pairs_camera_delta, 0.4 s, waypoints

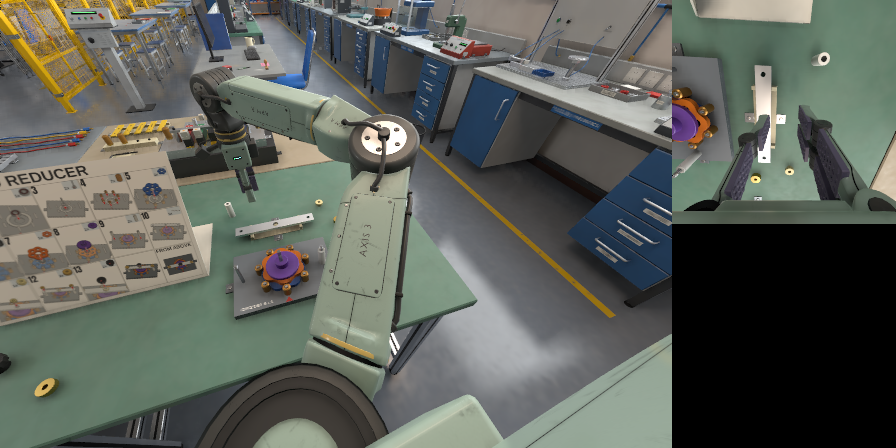R -232 -89 639, 0 70 71, -34 -67 66, 36. Base. Camera 520, 0 -69 -72

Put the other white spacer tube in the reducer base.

position x=-89 y=-5 z=+34 rotation rx=+0.4 ry=+1.1 rz=+1.3 | base forward=+0 left=+0 turn_left=+0.0
